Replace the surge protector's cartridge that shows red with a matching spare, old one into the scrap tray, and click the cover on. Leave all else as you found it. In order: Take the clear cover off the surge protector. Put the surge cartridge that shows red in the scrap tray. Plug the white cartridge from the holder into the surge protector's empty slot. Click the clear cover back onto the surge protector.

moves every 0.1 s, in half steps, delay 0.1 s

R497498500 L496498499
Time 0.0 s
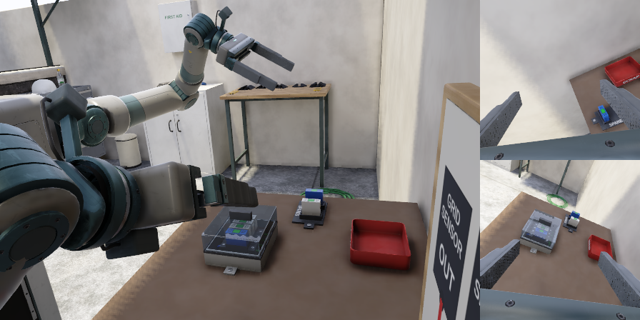C519 R486550354530547583595478478128e403575284 L530524486581551471455524414128e444539567

B499503498
B496509494
R497498500 B492519487
L497498506 B487530480
B483539474
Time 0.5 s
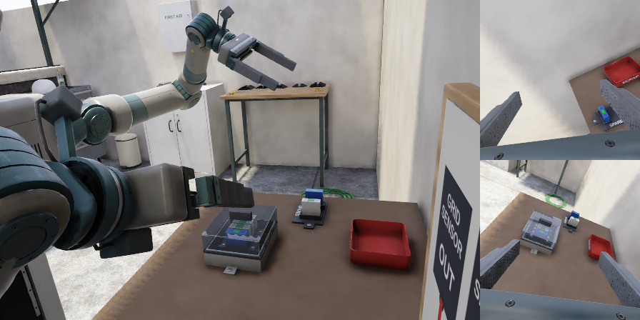C519 R483550356533546582594478475128e399575290 L532524487580551469452524416128e450539572

B480547469
B478554464
B477559460
B475562458
B474565457
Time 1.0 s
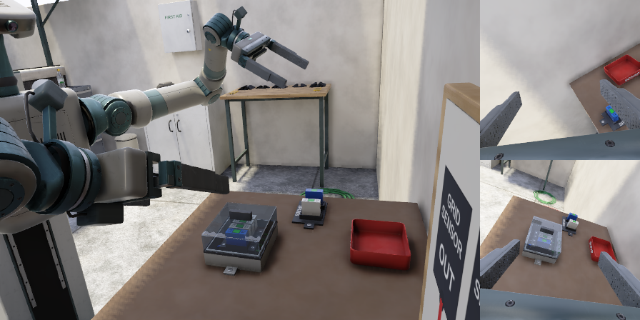C519 R477550369542547578591478464128e387575310 L540524493576551459442524422128e465539584

B474566456
B475565456
L499498499 B476562458
B477558461
B479552465
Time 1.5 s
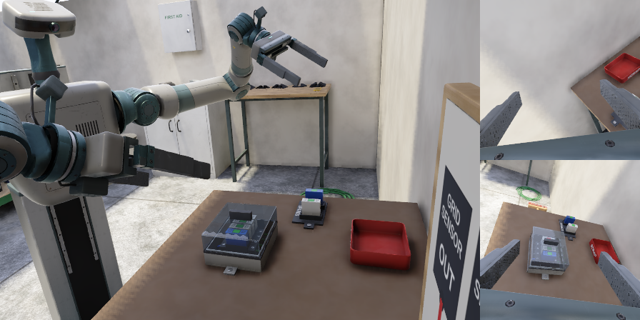C519 R470550386554547570584478451128e372575341 L552524499569551448431524432128e493539600

B481544470
B484536476
B488527482
B492518488
B497508494
